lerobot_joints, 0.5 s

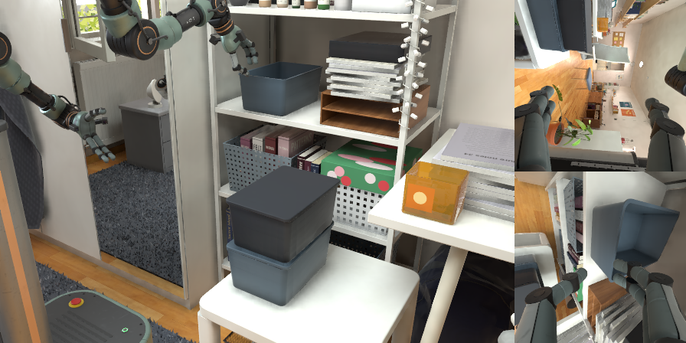R joints 24 -6 82 -16 -71 -4, 672 -230 998, 57 -15 -81, 82 14 55, 37, tips 0 -27 145, 12 27 147, -12 26 147. L joints 0 0 45 -98 94 -137, 270 10 836, -15 -99 -6, -4 -6 100, 126, tips 0 75 145, 12 -74 147, -12 -74 147. Torso joints 854. Camera -585 -1107 1282, 76 51 -39, 56 -83 -1
{"right_j1.pos": 23.6, "right_j2.pos": -6.1, "right_j3.pos": 81.7, "right_j4.pos": -15.6, "right_j5.pos": -70.7, "right_j6.pos": -4.3, "right_grip.pos": 29, "right_thumb_x.pos": 0.0, "right_thumb_y.pos": -27.4, "right_thumb_z.pos": 145.2, "right_index_x.pos": 11.5, "right_index_y.pos": 26.5, "right_index_z.pos": 146.6, "right_middle_x.pos": -11.5, "right_middle_y.pos": 26.4, "right_middle_z.pos": 146.9, "left_j1.pos": 0.1, "left_j2.pos": 0.3, "left_j3.pos": 45.1, "left_j4.pos": -98.2, "left_j5.pos": 93.7, "left_j6.pos": -137.1, "left_grip.pos": 100, "left_thumb_x.pos": 0.0, "left_thumb_y.pos": 75.1, "left_thumb_z.pos": 145.5, "left_index_x.pos": 11.5, "left_index_y.pos": -73.6, "left_index_z.pos": 146.6, "left_middle_x.pos": -11.5, "left_middle_y.pos": -74.2, "left_middle_z.pos": 146.6, "t1.pos": 854.1}

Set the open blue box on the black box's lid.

{"right_j1.pos": 31.1, "right_j2.pos": -8.6, "right_j3.pos": 68.9, "right_j4.pos": -21.2, "right_j5.pos": -63.5, "right_j6.pos": 6.1, "right_grip.pos": 29, "right_thumb_x.pos": 0.0, "right_thumb_y.pos": -27.3, "right_thumb_z.pos": 145.2, "right_index_x.pos": 11.5, "right_index_y.pos": 25.8, "right_index_z.pos": 146.5, "right_middle_x.pos": -11.5, "right_middle_y.pos": 26.1, "right_middle_z.pos": 146.8, "left_j1.pos": 0.1, "left_j2.pos": 0.3, "left_j3.pos": 45.2, "left_j4.pos": -98.2, "left_j5.pos": 93.7, "left_j6.pos": -137.0, "left_grip.pos": 100, "left_thumb_x.pos": 0.0, "left_thumb_y.pos": 75.1, "left_thumb_z.pos": 145.4, "left_index_x.pos": 11.5, "left_index_y.pos": -73.1, "left_index_z.pos": 146.9, "left_middle_x.pos": -11.5, "left_middle_y.pos": -74.6, "left_middle_z.pos": 146.5, "t1.pos": 854.1}
